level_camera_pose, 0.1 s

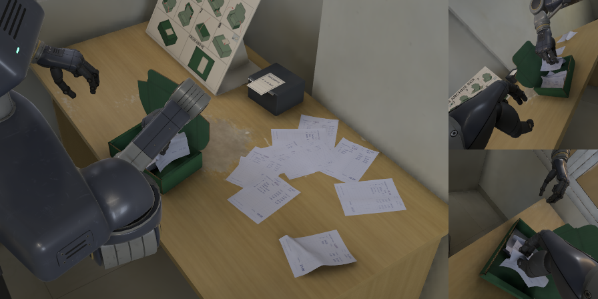R -152 979 1085, 6 100 4, -74 2 67, 0, tips 15 42 123, 23 54 125, 6 55 124, -10 43 56, -22 41 51. L -361 923 1248, 31 95 1, -95 31 -4, 41, tips 15 -19 124, 23 -74 125, 6 -74 125, -10 -40 66, -21 -39 59. Base. Camera 1060, 0 67 74, 100 0 0
R462745521506600504426502567000t500500500i500500500m500500500r500500500l500500500 L410731562531595501405531496041t500500500i500500500m500500500r500500500l500500500 B500500500

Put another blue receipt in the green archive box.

R461753523506600504427501568001t501510497i499494498m499495498l501500500 Ll501500500
